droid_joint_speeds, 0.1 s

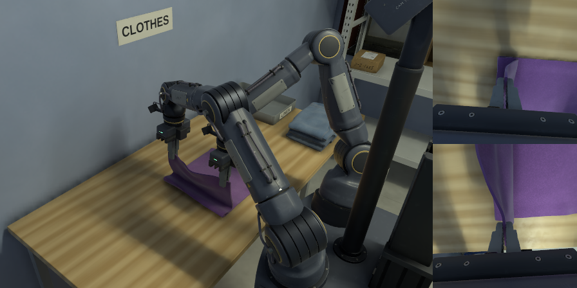R joints -34 35 9 104 -21 54 59, 364 45 114, 0 7 -100, -4 -100 -7, 4. L joints -28 56 -11 60 -14 74 23, 579 35 115, 0 7 -100, -4 -100 -7, 4. Torso joints 459. Base. Camera -135 801 842, 48 -68 -55, -80 -59 3

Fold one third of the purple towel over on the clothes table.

[-0.08, 0.10, 0.03, -0.13, 0.04, 0.01, 0.06, 0.94, -0.01, -0.07, -0.09, 0.13, -0.11, -0.06, -0.01, 0.95, 0.000, 0.000, 0.000, 0.00]
